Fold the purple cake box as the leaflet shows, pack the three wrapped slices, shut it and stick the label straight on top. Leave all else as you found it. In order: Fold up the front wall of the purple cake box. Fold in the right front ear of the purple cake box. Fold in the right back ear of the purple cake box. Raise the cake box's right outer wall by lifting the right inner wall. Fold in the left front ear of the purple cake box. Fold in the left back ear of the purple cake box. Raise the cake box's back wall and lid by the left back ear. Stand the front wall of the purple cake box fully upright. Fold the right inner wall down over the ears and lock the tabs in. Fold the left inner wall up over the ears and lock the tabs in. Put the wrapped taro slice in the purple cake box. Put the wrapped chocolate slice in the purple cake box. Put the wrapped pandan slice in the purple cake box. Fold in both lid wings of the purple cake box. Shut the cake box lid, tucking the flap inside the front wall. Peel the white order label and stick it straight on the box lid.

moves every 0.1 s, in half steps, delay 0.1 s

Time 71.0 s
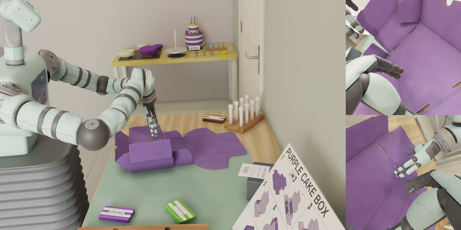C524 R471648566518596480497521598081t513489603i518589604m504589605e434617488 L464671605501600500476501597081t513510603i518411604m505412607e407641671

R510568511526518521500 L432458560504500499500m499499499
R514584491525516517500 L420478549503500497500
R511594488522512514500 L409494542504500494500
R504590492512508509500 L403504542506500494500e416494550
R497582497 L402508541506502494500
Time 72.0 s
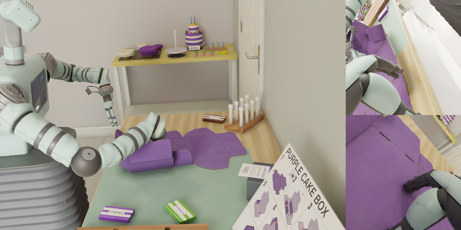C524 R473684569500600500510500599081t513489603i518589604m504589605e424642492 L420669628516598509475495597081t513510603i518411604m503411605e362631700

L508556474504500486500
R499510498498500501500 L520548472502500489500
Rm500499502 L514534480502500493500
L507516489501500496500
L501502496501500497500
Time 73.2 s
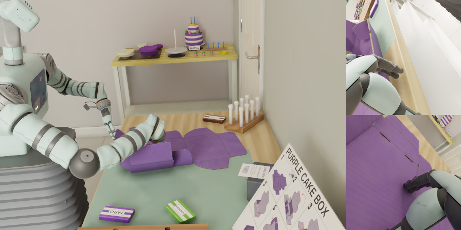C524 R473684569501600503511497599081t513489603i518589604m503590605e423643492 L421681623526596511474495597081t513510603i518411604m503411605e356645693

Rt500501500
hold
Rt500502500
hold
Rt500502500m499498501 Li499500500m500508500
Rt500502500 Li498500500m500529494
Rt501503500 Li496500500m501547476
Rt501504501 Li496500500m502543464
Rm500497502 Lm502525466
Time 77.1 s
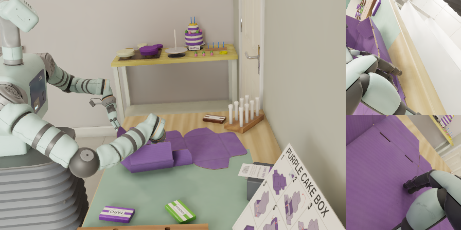C524 R473684570501600502511498599081t513492603i518589604m503589605e423643493 L428679627526596510477496597060t513510603i513412604m505464563e362642694

L565464473498500513500
Rm500496502 L551468452498500518500
Rm500496502 L535474437498500520500i499497499e588500461
L517484426498500518500
L501496423498500518500i499496498
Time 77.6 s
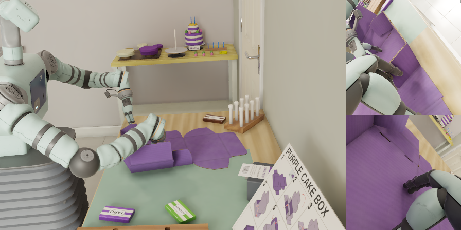C524 R473684570501600502511498599081t513492603i518589604m503589605e423643492 L443671619511599509478494597059t513510603i513414605m505464563e387639689

L486510431496500518500i500495498
Rm500496502 L474522439495500517500i500496498
L472526455498500511500i500495498
L475524471499500509500
L496506499500500500500
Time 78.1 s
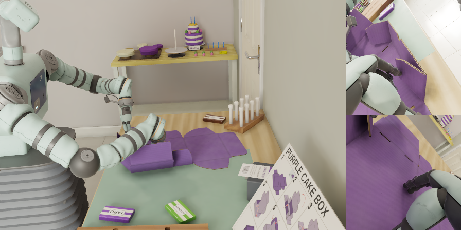C524 R473684569501600502511498599081t513492603i518589604m504589605e423643492 L439674601496600506479493597060t513510603i512412604m505464563e397643679

L521480531501500491500i501496499
Rm500496502 L527470560501500485500e476482534
L519474580501500478500t500496501i501499500
L516488583502498476500t500491499i500508502
L522502575500496477500t500487495i500514498
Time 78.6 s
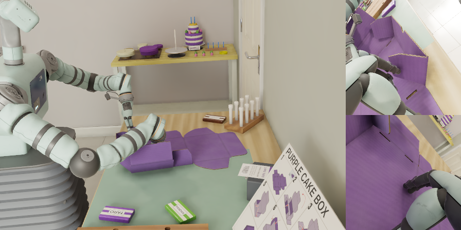C524 R473684569501600502511498599081t513492603i518589604m504590605e423643492 L442671611506600507478495597061t513510603i513408603m505464563e391640686

L540510548497494480500t500486489i500513497
Rm500497503 L559514518495492485500t500488488i500512489
L568516502492492488500t500494494i500509493e511532471
L570516499492490488500t500493500i501511498m500500499e514534468
L570516499492490488500t500500498i500500497m500499500e519528468
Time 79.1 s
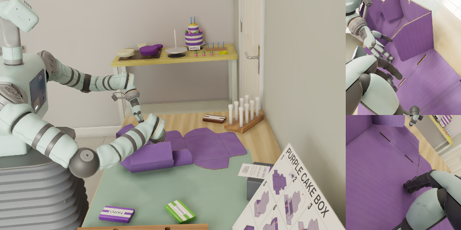C524 R473684569501600503511497599081t513493603i518589604m504590606e423643492 L455674623522597504472503596033t513491593i513428596m505464563e384644687

L570516499492490488500t500498498i500500499e520524466
Rm499496501 L570516499492490488500t500491498i501509497m500500498e522522465
L570514499492490488500t499501499i499500497m500501500e522520465
L570516499492490488500t500498499i500502499e523520462
L571514498492490488500t500504499i500498498m500500501
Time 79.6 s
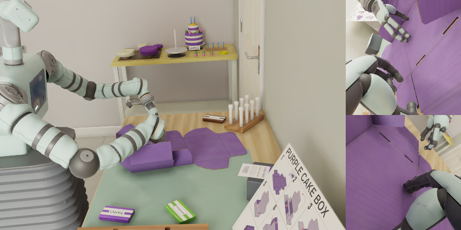C524 R473684569501600503511497599081t513493603i518589604m503590605e423643492 L474679623532595498464514592023t513485592i514436594m505463561e390650678

L561514498492492488500t500503499i500498499
L547510496494494489500
L530506496
Rm500497502 L512500498499498498500
hold
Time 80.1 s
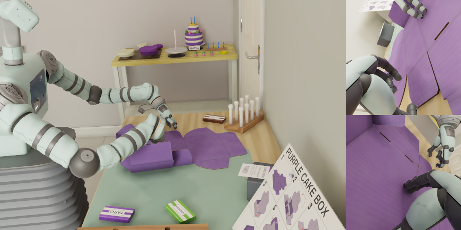C524 R473684569501600502511498599081t513493603i518589604m503590605e423643492 L488682624541591495460522589029t513489591i513432592m505463562e395653670

Rt499502500
hold
hold
L502500499
hold
L501500497
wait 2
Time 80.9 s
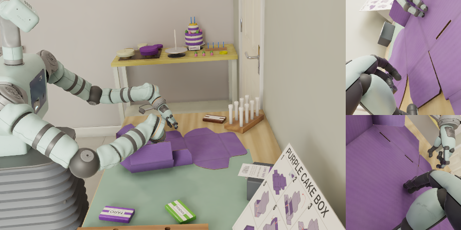C524 R473684569501600502511498599081t513493602i518589604m504590605e423643492 L489682623541591495460523589029t513490591i513432592m505463562e395653670

hold
hold
hold
hold
Rm499496502
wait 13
Rm500496502
hold
hold
hold
L501516502
L501532504
L501522497
L502506489500498500500
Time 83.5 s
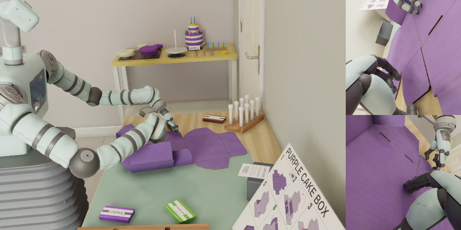C524 R473684569501600502511498599081t513493602i518589604m503590605e423643492 L489686623541591495459523588029t513490591i513432592m505463562e395654669

L503504484
L505502483
L504500486
L502498489t503498499
L502486489
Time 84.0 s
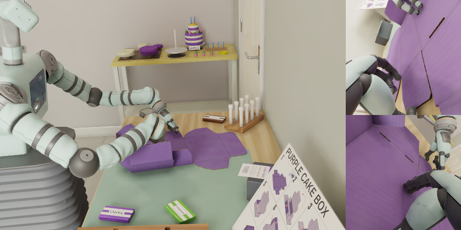C524 R473684569501600502511497599081t513492602i518589604m503589605e423643492 L489686621541591496459522588032t511492591i513432592m505463562e396654668

L502472487
L502458482t504496498
L502450474t504495498
L503448461
Rm500498502 L506454449t505495498
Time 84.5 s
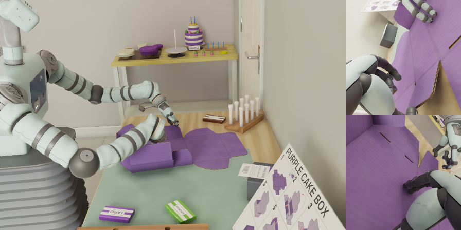C524 R473684569501600503511497599081t513492602i518589604m503589605e423643492 L490676618541591496459523588030t511490591i513432592m505463562e398652669

L507472436
Rm501498502 L508494427e523510456
L510512425t504500499
L507520430t502501500
L507532436t501502500
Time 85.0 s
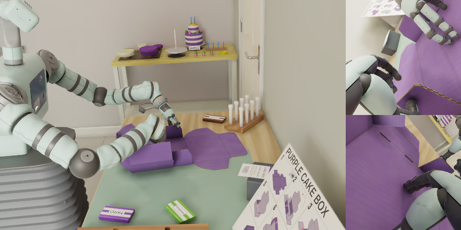C524 R473684569501600503511497599081t514492602i518589604m503590605e423643492 L492673600541591496459523588026t516486590i513432592m505463562e405651660

L507542447t499503500
L505542460t498503500
L503534478500502500500
Rm501498502 L501500504504508505500t498502500
L498464526508514510500
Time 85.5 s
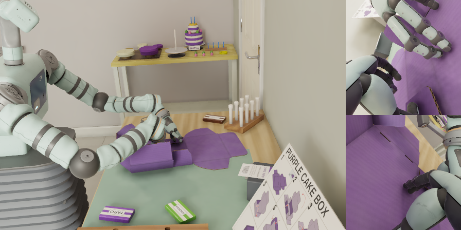C524 R473684569501600503511497599081t514493602i518589604m503590605e423643492 L493683589540592495460522589029t514489590i513432592m505463562e406655650

L500454549508518512500
L502462565509522514500t499501500
L504476571513522514500
L504490566515520514500t499500500
Rm501498501 L503498550513514512500
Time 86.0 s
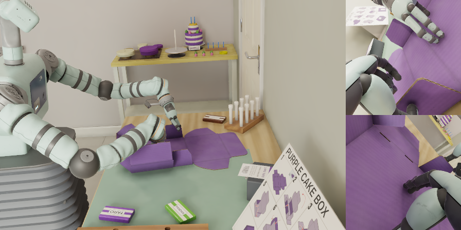C524 R473684569501600503511497599081t514493602i518589604m503590605e423643492 L493674604529596499475508597030t513490591i513432592m505463562e412644659

L503500533509510507500t500499500
L501500516506506504500
L502500506
Rt498502501
Lt501497500i500503500
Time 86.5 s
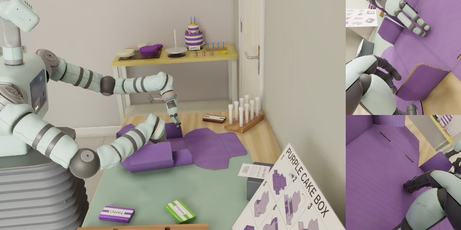C524 R473684569501600502511498599081t514492602i518589604m504590605e423643492 L493674611524597503482501598029t513489591i513432592m505463562e415639661

Lt501494500i500505500
Rt498502500
Li501505500
Li501505500
Rm500499502 Li501506500
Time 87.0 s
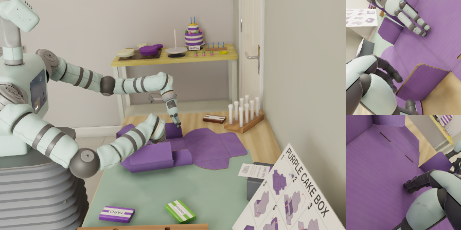C524 R473684569501600502511498599081t513492603i518589604m503589605e423643492 L493674611524597503482501598021t514484591i514438592m505463562e415639661

Lt499504500i500506500
Li500506500
Li501506500
Rt498502500m501499502 Lt500502500i501506500
Li501506500
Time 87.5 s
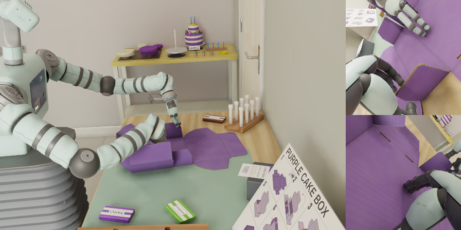C524 R473684569501600502511498599081t513492602i518589604m503590605e423643492 L493674611524597503482501598020t513487591i515446592m505463562e415639661

Li500506500
Li500506500
Li500506500
Li501506499
Lt501495499i501504497
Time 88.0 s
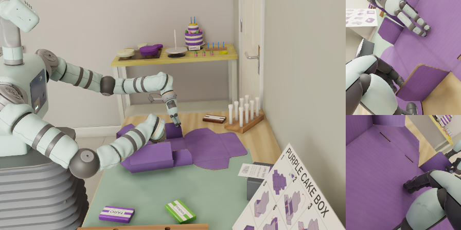C524 R473684569501600502511497599081t513493602i518589604m503590605e423643492 L493674611524597503482501598016t513487591i515454593m505463562e415639661

Lt500497500i500503499
Lt501495500i500501500
Lt501495500
Lt501495500
Lt500495500
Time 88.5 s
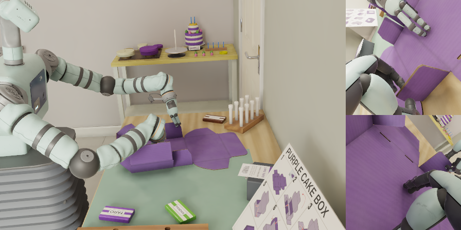C524 R473684569501600502511497599081t513493602i518589604m503590605e423643492 L493674611524597503482501598008t514481591i516457592m505463562e415639661

Lt500495500
Rt497502500 Lt500495500
Lt500495500
Lt500495500
Lt500494500
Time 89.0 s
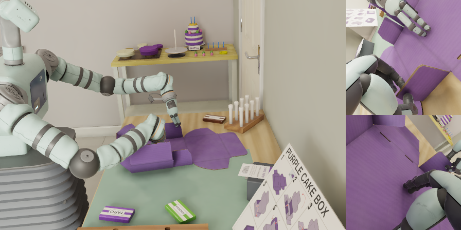C524 R473684569501600502511497599081t513493602i518589604m503590605e423643492 L493674611524597503482501598001t514474591i516457592m505463562e415639661

Rm501498502 Lt500494500
Lt500499499
Lt501494497i501507496m500500499
Lt502489493i503512492m500500497
Lt502485491i502514489
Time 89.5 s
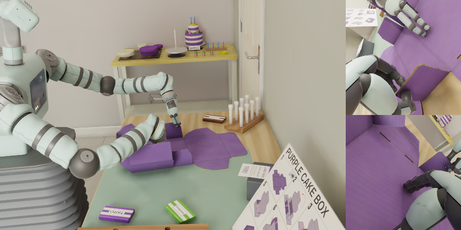C524 R473684569501600503511497599081t513493602i518589604m503590605e423643492 L493674611524597503482501598000t514470591i518458592m505463562e415639661

Lm500500497
L501498502t503485491i503514489m500500497
hold
Lm500500497
hold
hold
Lm500500498
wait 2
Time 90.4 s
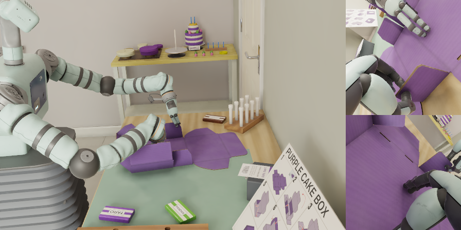C524 R473684569501600502511497599081t513493602i518589604m503590605e423643492 L492674610524597503482502598000t514470590i516458592m505463555e415639661

Lm500499498
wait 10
L482486498502500489500
L460474495503500478500e461526533
L445476494504500475500
Rm499497502 L438482492503500473500
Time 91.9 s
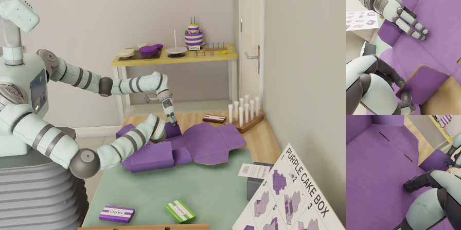C524 R473684569501600502511497599081t513493602i518589604m505591605e423643492 L489671610532595504482502598000t514470590i516458592m505462553e410642665

Rm498496502 L433492490503500471500
Rm498496502 L433506490503500473500
Rt500501501m496496502 L437522488504502475500
R502518495t501508504i500498501m496494501 L444532492502502476500
R499496496494500500500t501511503i500492501m496490500 L460534495502500482500
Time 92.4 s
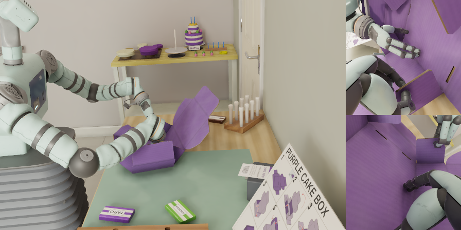C524 R473684570501600502510497599081t511493602i518589604m507591605e423643493 L472669607556582507483503598000t514469590i516458592m505462553e393652673

R491468499496500495500t502509502i500489501m497487500e502494489 L478532497502500489500e454532491
R473430507499498485500t502503500i500489500m499489500e499488473 L487530498502500493500
R451410511500496475500t501500499e498482465 L489524498501500496500
R437412514500494468500t500501499i500500499m500495500e494484466 L491514499501500497500
R431426515501494466500t500503500i500498500m500495500e491492475
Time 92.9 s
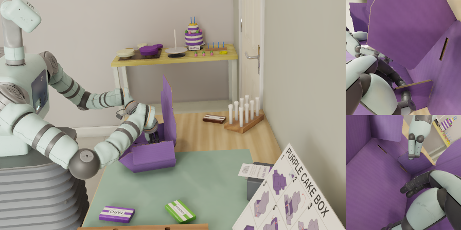C524 R468672571512599501508498600063t513502605i518576606m503578606e423640487 L465676606565575508483504598000t514470590i516458592m505462553e381660672

R429462514501492466500t500506500i500494500m500498499e481514481
R424496512500492464500t501522498i500483499m500493499e466538487
R421512511500492464500t500503500i500498500m500498500e454550491
R421516511500492464500t500496500i500504500m500500501
R421518511502492463500
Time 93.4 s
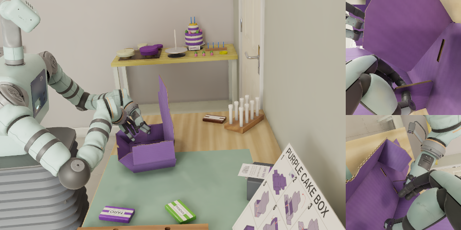C524 R448664574546589503500496600040t513516604i518565605m504571605e416646482 L465676606566575508483504599000t514470590i516458592m505462553e380660672

R421518511502492463500m500502500
R421518511499494462500
R423520510499494462500
R431526509500494464500
R443534507501494468500
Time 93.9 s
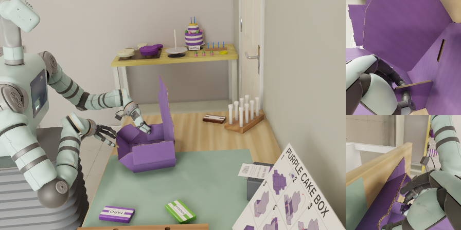C524 R427668577574567508492496600056t513505605i518573605m504574605e397661482 L465676606566575508483504599000t514470590i516458592m505462553e380660672

R470538506502496480500
R501540504500498494500 Lt503485493i504515488
R530530502499500503500
R548514504498500507500
R544494506499500515500
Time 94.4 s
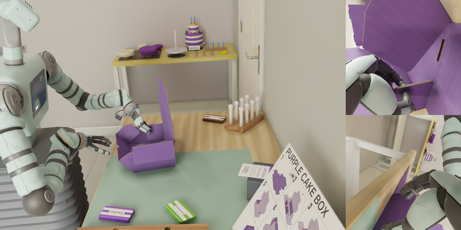C524 R423678579582556511489497599056t513505605i518573605m504574605e388664479 L465676606566575508483504599000t514470590i516458592m505462553e380660672

R533478503498500524500
R524474502496500531500e563470512
R520478502495500535500
R520480502496500537500
R520480504496500537500
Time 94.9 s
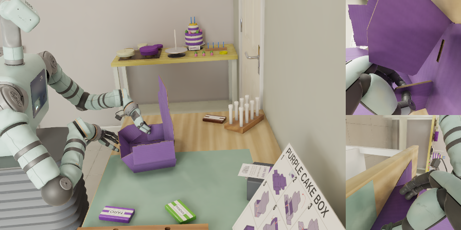C524 R432675580566574509489498599056t513505605i518573605m504574605e403657482 L465677606566575508483504599000t514469591i516458592m505462553e380660672

R520482504494500538500
R520482502494500538500m499500500
R520484502495500535500
R522488503497500533500 L500504500500500500500
R518490502497500527500 L500504500500500489500
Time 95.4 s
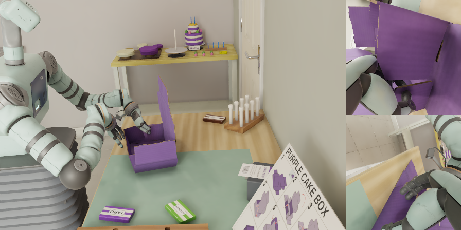C524 R437671580537593505490499599056t513505605i518573605m504574605e418646485 L465677606566575508483504599000t514469591i516458592m505462553e380660672

R511492500498500518500 L500502500504500480500
R504496501501500508500 L497502499505500473500
L497502499504500469500
L497502499503500473500
L497502499502500482500
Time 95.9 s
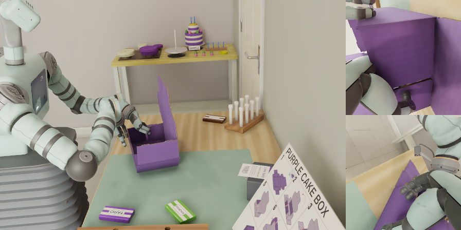C524 R440670581523597503490499599056t513505605i518573605m503573605e422641486 L465677607579560510484505599000t514469591i516458592m505462553e373664670

L497502499501500491500
R495498498
R481494488501502502500
R469492471503502503500
R480490437511502507500
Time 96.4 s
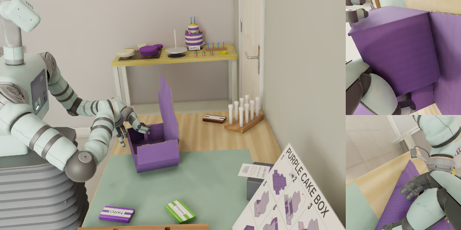C524 R438670580522597503490499600056t513505605i518573605m503574605e421642485 L465676607584554510484505599000t514470591i516458592m505462553e370665669

R499490405518504509500m501500500
R511490390520506510500e422482392
R514490387521506512500e416474400
R514490387521506512500e416464411
R512490388518506510500e417460425
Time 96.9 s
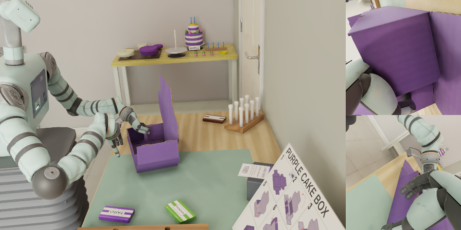C524 R437668556514597518495482598056t513505605i518573605m504574605e404637460 L465676606584554510484505599000t514470591i516458592m505462553e370665669

R514490387518506510500e420464441
R514490389521506512500
R519492390523506511500
R530492396522506509500
R562494434525506506500
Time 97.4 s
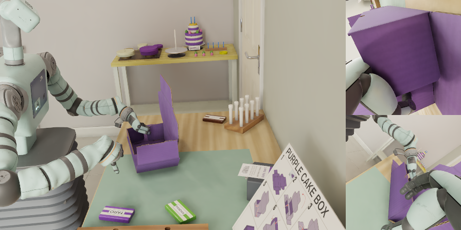C524 R441665525506593537504463593056t513505605i518573605m504574605e383629444 L465676606584554510484505599000t514470591i516458592m505462553e370665669

R593498474529504503500 L501504502
R606500499527504499500
R601500509524504496500e570558567
R578500511520504497500e555552566
R550500510514504497500e539536550
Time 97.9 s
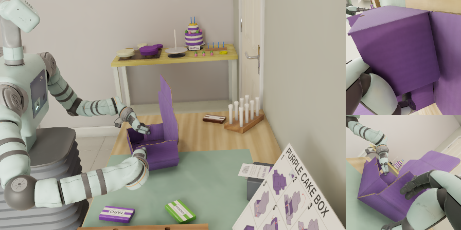C524 R465664517506581559508441580056t513505605i518573605m504574605e394640455 L465676606584554510484505599000t514470591i516458592m505462553e370665669

R526498508506502498500e521518529
hold
hold
hold
hold
hold
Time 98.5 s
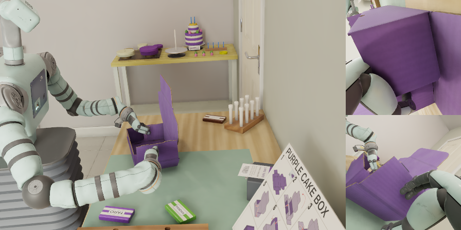C524 R472664519507577564508436576056t513505605i518573605m504574605e399645461 L465676606584554510484505599000t514470591i516458592m505462552e370665669

R498496501
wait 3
R517486524500492500500e531504527
R534476548500484500500e561500548
R527476565498484501500
R510480573498488501500
R498484573497492499500
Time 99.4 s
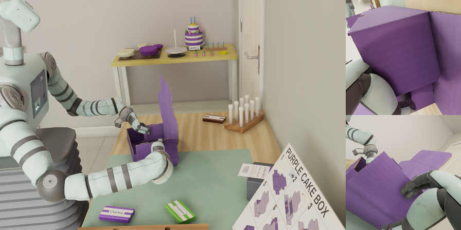C524 R477661528501577564502436577056t513505605i518573605m504574605e408644469 L465676606584554510484505599000t514470591i516458592m505462552e370665669

R491490571496492499500
R492502568494490500500
R495514565493490498500
R496520556489490498500
R497524546482488498500
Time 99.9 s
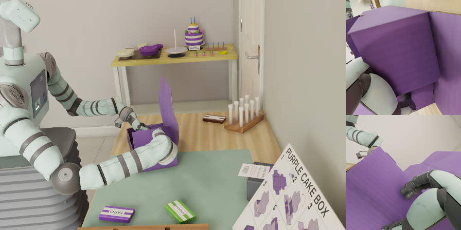C524 R476661547496580560494440580056t513505605i518573605m504574605e414645478 L465676606584554510484505599000t514470591i516458592m505462553e370665669

R500522532480490498500
R500516519484494497500
R499508509491498499500
R499502503m499500500
hold
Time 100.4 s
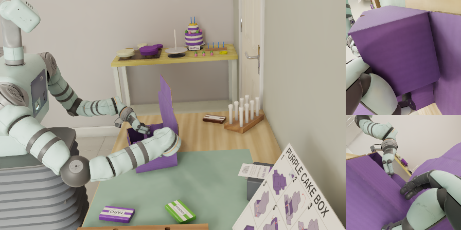C524 R475667554493587548487451586056t513505605i518573605m504573605e419643483 L465676606584554510484505599000t514470591i516458592m505462553e370665669

hold
R503510503498498488500
R506524504496500476500m500500501
R503532501498506471500
R499534496501510468500t500502500
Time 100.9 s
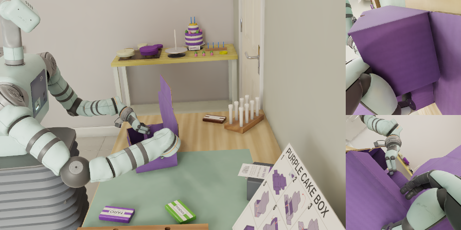C524 R477670554500588547483453587057t513505605i518574605m503574605e418645484 L465676606584554510484505599000t514470591i516458592m505462553e370665669

R499534492505512471500t500505500i500496500m500498500
R499532492507512478500t500507500i500494500m500497499
R499528496505508485500m500497499
R498522501500504489500t500506499i500493500m500496499
R499518503498502494500t500507499i500492500m500495500
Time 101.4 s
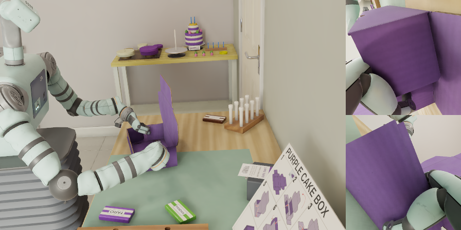C524 R477679553525583550480454586049t513511605i518572605m503572605e408655483 L465676606584554510484505599000t514470591i516458592m505462553e370665669

R497522503495502498500t500508499i500492500m500495500
R499526503492500496500t500509499i500491499m500495500
R499528503490500495500t501511499i500491499m500495500
R499530503488500496500t501512498i500491499m500495499
R501530502487500494500t501513498i500492499m500494499
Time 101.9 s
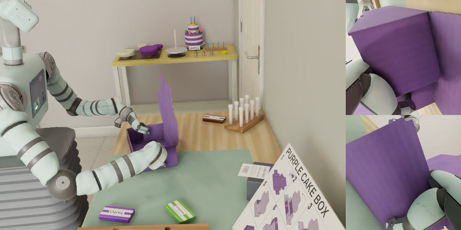C524 R477680553528585544481460589036t512515604i518563605m503565605e408654483 L465676606584554510484505599000t514470591i516458592m505462553e370665669

R501528502487498492500t502514497i500492499m500494499
R501526502487498492500t502515497i500493499m500495500
R500520500487500492500t503516497i500494499m500496500
R500518500489498493500t503518496i500494498m500496499
R500514500492498494500t503518495i499494498m500496499
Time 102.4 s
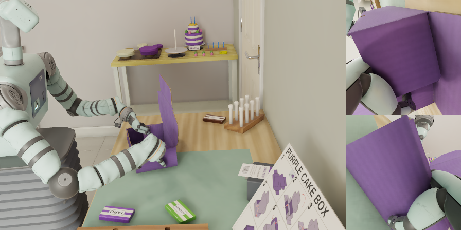C524 R477681553531590530480475595022t512521603i518553604m503557604e410652481 L465676606584554510484505599000t514470591i516458592m505462553e370665669

R500510500492498494500t503518495i499493498m500495499
R500508500494498496500t503519495
R500504500496498495500t503519494i500492498m500496500
R499502498494498496500t503520493i500490497m500496499
R499502498494500496500t503521492i500488496m500495499
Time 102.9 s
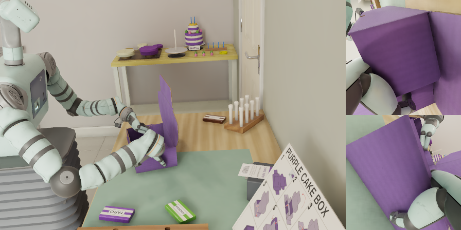C524 R478682552533592522479484596013t512526603i517551603m503552603e411650480 L465676606584554511484505599000t514470591i516458592m505462553e370665669

R501500496494500496500t502522492i500488496m500495499
R501498496495498498500t502522491i499488496m501495499
R499498498t502522490i499488495m501495498
Rt502524489i499487494m500494498
Rt502525489i500486494m500494498
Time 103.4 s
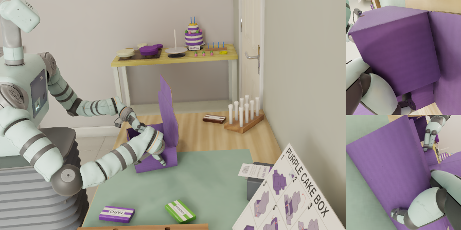C524 R478681551534592517478491597004t513530603i517547603m504548603e412649480 L465676606584554510484505599000t514470591i516458592m505462553e370665669

Rt503526488i500485493m500494498
Rt503527487i499484493m500493498
R498504501499500498500t503528486i498483492m500493497 L501504502502500499500
R500510500t503525488i502485493
R500516500497498499500t502523490i503486494m501495498 L502504499
